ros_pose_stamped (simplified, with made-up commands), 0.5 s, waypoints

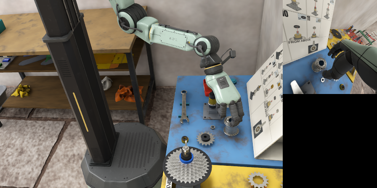R 589 -379 918, 0 -1 -100, 43 -90 1, 66, tips 19 14 148, 31 98 150, 8 98 150, -14 48 80. Base. Camera 491 -1179 1679, -20 76 -62, 98 14 -14
pose: {position: {x: 0.5891, y: -0.3788, z: 0.9182}, orientation: {x: 0.976, y: 0.220, z: 0.001, w: 0.006}}
gripper: {position: 0.0656}
thumb: {thumb_x: 0.0193, thumb_y: 0.0137, thumb_z: 0.1484}
index: {index_x: 0.0308, index_y: 0.0985, index_z: 0.1497}
middle: {middle_x: 0.0085, middle_y: 0.0984, middle_z: 0.1497}
ring: {ring_x: -0.0135, ring_y: 0.0483, ring_z: 0.0795}
base: {forward: 0.0000, left: 0.0000, turn_left: 0.000}

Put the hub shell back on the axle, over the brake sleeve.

pose: {position: {x: 0.6059, y: -0.3710, z: 0.8965}, orientation: {x: 0.976, y: 0.220, z: 0.001, w: 0.006}}
thumb: {thumb_x: 0.0194, thumb_y: 0.0129, thumb_z: 0.1484}
index: {index_x: 0.0309, index_y: 0.0980, index_z: 0.1494}
ring: {ring_x: -0.0136, ring_y: 0.0490, ring_z: 0.0788}
base: {forward: -0.0001, left: 0.0000, turn_left: 0.000}
